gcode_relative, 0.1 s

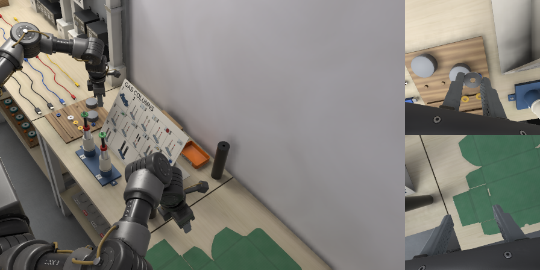R 485 -370 331, 26 0 -97, 0 -100 0, 64. L 590 405 128, 1 0 -100, -35 -94 0, 27. Camera 117 -787 1255, 48 51 -72, 80 -58 13

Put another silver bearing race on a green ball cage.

T2 G91 G1 X-6.1 Y-15.6 Z16.5 A0.0 B0.0 C0.0 S0.0
